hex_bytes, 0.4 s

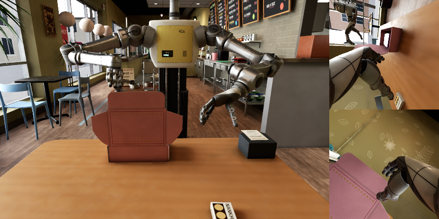R -184 156 789, 13 60 -79, 18 -79 -58, 64, tips 12 11 134, 24 91 136, 7 91 136, -11 91 131. L 210 269 747, -22 73 -65, 95 1 -31, 104, tips 9 10 133, 25 -112 135, 7 -112 136, -11 -113 131. Base. Camera 1193, 0 28 96, 100 0 0

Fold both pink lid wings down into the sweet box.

B868AE8896E26D59B461E8008008008008008008008008008008008007797BB96E8057B282D00F800800800800800800800800800800800800800800802
